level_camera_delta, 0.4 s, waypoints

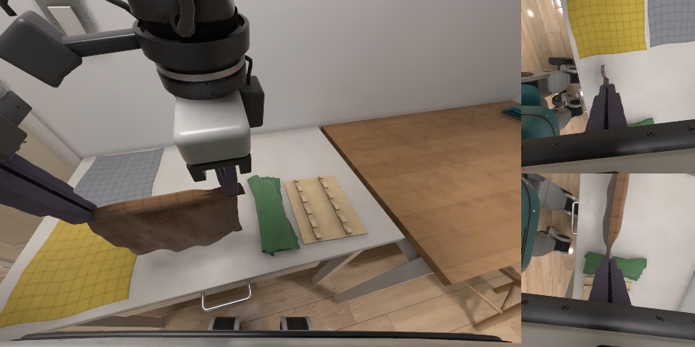R -48 216 169, -3 99 13, -23 -13 96, 3. L -252 216 122, -4 99 13, -22 -13 97, 3. Base. Head 0 48. Camera 1261, 0 74 67, 100 0 0

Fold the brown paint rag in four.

R500521498501501500498 L499521498501500499498 B500500500
